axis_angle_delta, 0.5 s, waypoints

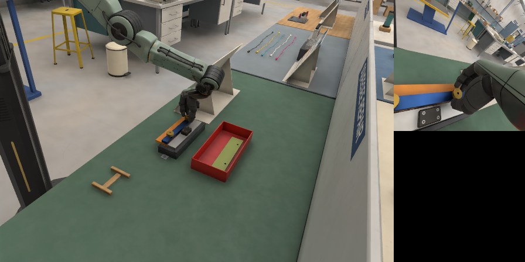R 555 -266 76, 0 0 -100, -2 100 0, 30, tips 20 32 148, 31 80 150, 8 81 150, -14 48 80. Base. Camera 118 -1179 712, 38 72 -57, 91 -41 10

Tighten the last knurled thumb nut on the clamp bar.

position: 0.0 0.0 0.0; rotation: -0.37 0.06 -0.93 1.0; gripper: 1.9; thumb: 0.0 0.4 0.0; index: 0.0 -0.6 0.0; middle: 0.0 -0.8 0.0; ring: 0.0 0.0 0.0
base: 0.0 0.0 0.0
